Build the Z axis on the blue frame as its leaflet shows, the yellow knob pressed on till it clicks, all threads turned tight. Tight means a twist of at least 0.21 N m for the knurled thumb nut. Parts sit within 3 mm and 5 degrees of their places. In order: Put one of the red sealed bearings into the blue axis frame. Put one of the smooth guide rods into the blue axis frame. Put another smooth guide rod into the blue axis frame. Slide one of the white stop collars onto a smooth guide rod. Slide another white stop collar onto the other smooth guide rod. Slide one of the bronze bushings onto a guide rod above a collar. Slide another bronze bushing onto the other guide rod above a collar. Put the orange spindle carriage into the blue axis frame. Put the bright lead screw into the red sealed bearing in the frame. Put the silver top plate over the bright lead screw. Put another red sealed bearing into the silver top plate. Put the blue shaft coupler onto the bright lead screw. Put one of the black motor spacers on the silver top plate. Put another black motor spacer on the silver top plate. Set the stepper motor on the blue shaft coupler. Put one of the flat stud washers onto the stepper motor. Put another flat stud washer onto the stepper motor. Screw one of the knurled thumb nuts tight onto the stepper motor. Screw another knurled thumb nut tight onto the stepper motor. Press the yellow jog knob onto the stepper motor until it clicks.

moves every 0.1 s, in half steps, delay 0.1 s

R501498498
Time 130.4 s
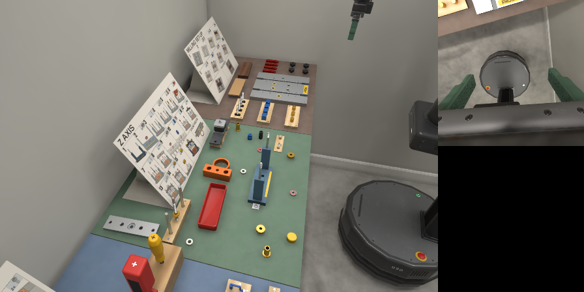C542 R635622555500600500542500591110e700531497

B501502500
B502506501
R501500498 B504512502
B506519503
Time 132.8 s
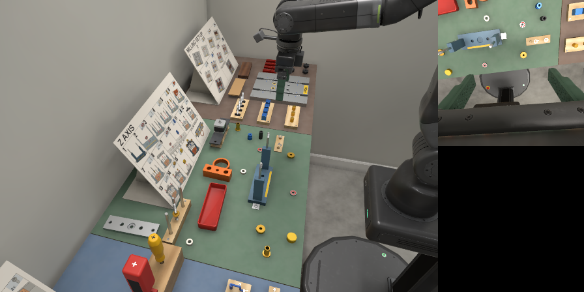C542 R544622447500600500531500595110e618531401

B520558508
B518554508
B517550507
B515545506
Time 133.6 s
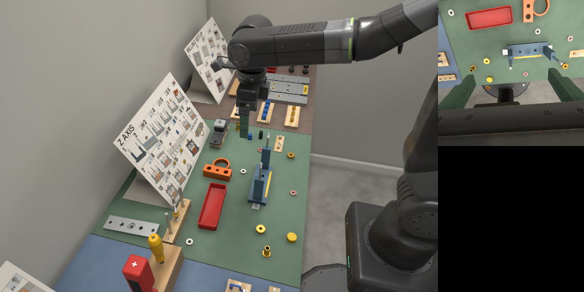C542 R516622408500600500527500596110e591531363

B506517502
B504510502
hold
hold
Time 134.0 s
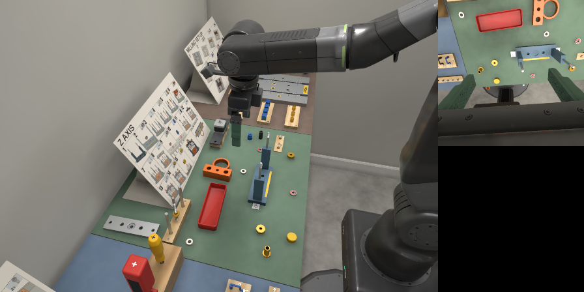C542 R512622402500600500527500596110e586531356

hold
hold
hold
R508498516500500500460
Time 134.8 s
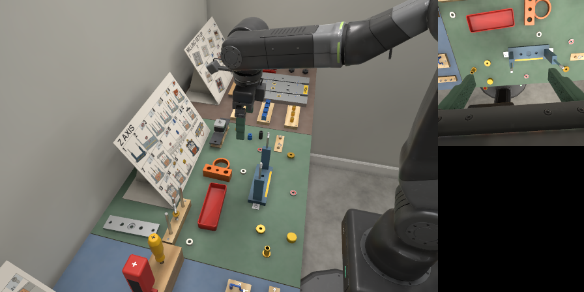C542 R516625412500600499527501596102e585532358

R532560585502500501460
R531566580502500501468
R532568578
R530570578
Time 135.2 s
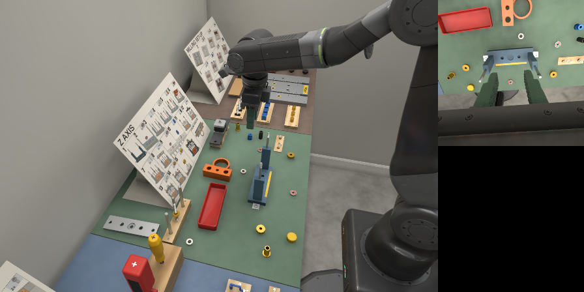C542 R523638430500600499527501596038e579535368

R529572575
R528576572
R527578570
R526580567
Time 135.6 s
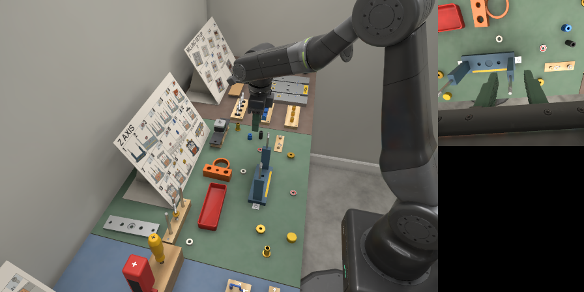C542 R529654446500600499527501596038e572541381

R528582564
R526586558
R523588555
R518592546
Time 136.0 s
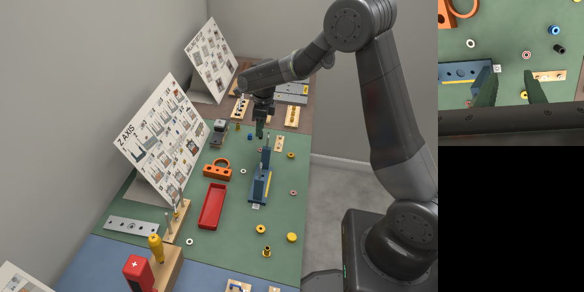C542 R534673460500600499527501596038e566551396

R515590537
R510576522
R507558509
R504530502
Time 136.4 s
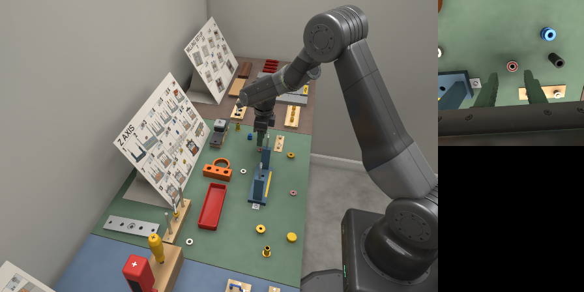C542 R536691467500600499527501596038e561562409

R503508499
R501498498
hold
hold
hold
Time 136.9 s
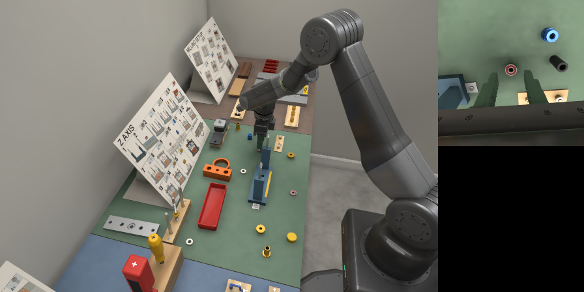C542 R537693467500600500527500596038e560565411

R502498496
R502496496
R502496496
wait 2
R503516499
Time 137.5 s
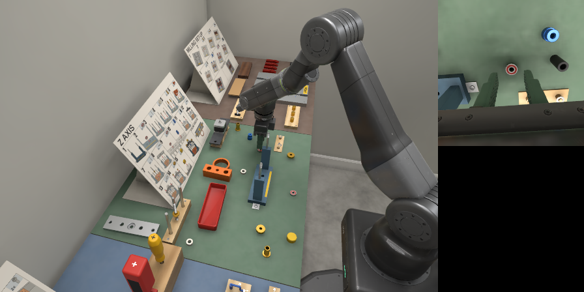C542 R537693467500600500527500596038e560565410

R503534497
R503538497
R503526499
R503514499
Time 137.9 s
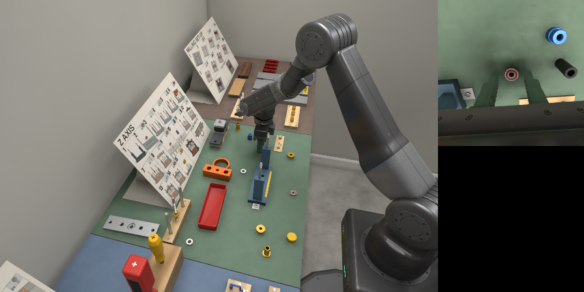C542 R537699467500600500527500596038e558568413

hold
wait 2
R501498498500502500462
hold
hold
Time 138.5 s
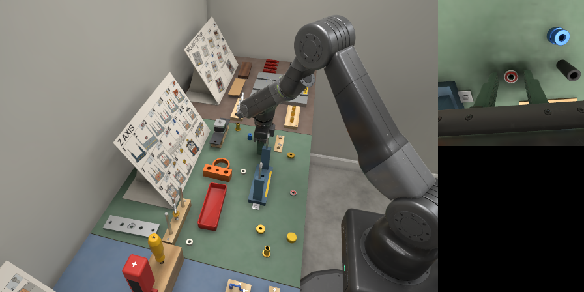C542 R537701467500600500527500596038e558569413

hold
hold
hold
hold
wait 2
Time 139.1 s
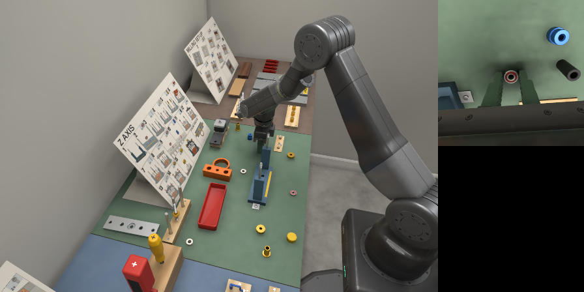C542 R537701467500600500528500596021e558569413

hold
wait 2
R501470498
R501440498
R502410496
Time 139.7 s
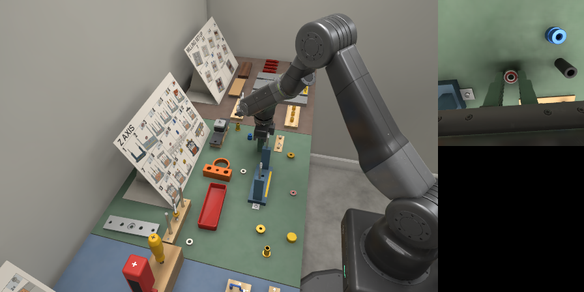C542 R537697467500600500528500596020e558568413

R501394492
R500386485
R499388476
R498392464
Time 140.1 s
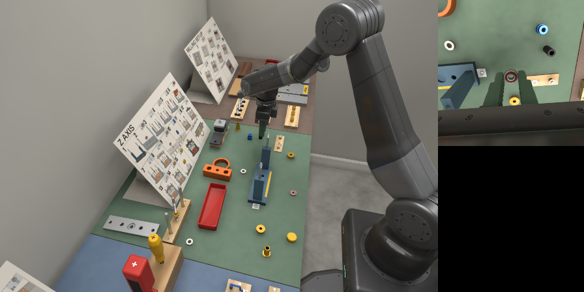C542 R537675465500600500528500596020e565556403

R497396451
R496406436
R494418422
R493440408
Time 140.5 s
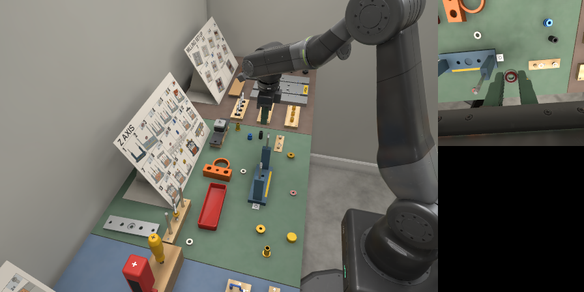C542 R536654454500600500528500596020e573544389

R490466398
R490506398
R492544406
R494576426
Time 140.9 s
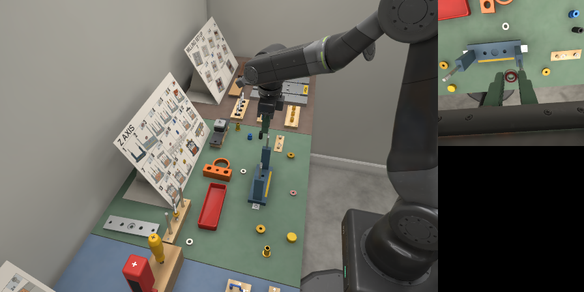C542 R534651433500600500528500596020e578537374

R496594446
R499606467
R498608478
R500608489
